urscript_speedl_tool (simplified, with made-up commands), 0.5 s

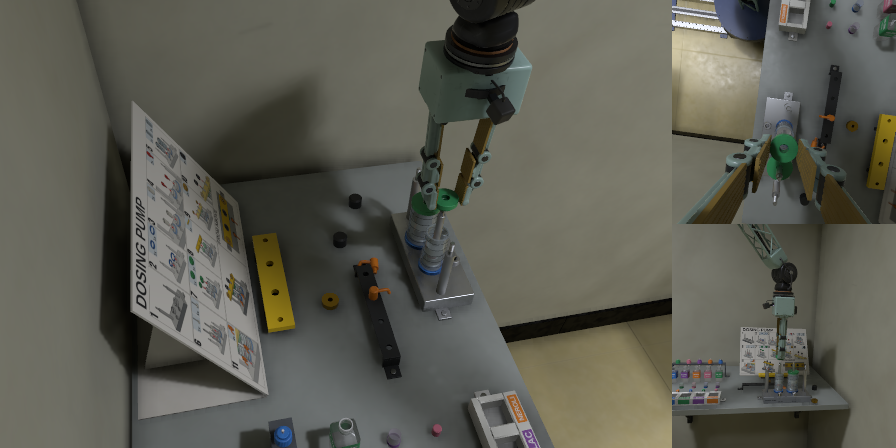R 197 669 708, 0 100 0, -98 0 -22, 40. Base. Camera 885, 3 73 68, 100 -4 0

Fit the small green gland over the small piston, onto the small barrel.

speedl(in_tool([0.001, 0.000, 0.042, 0.00, 0.00, 0.00]), a=5)
rq_move(204)
set_base([0.000, 0.000, 0.000])
